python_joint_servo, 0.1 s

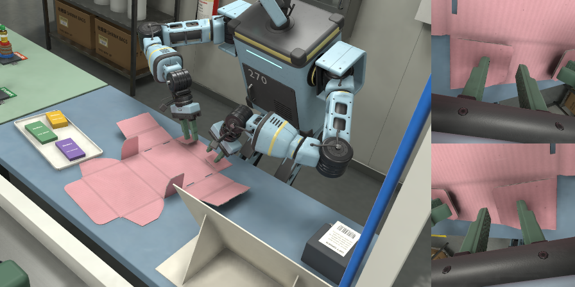R joints 106 39 -93 116 84 -60 75, 429 -56 35, -1 43 -90, 1 -90 -43, 36. L joints 92 39 -76 116 78 -73 72, 432 68 32, 0 -41 -91, -1 -91 41, 36. Torso joints 401. Base. Camera 1375 912 933, -62 -55 -56, -72 68 12
right.servo_j([1.848, 0.678, -1.620, 2.021, 1.472, -1.055, 1.308])
right.gripper.move(0.036)
left.servo_j([1.600, 0.683, -1.329, 2.022, 1.368, -1.270, 1.262])
left.gripper.move(0.036)
torso.move(0.401)
base.move(0.000, 0.000, 0.000)

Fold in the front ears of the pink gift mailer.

right.servo_j([1.835, 0.674, -1.626, 2.013, 1.459, -1.045, 1.306])
left.servo_j([1.585, 0.677, -1.332, 2.012, 1.354, -1.263, 1.255])
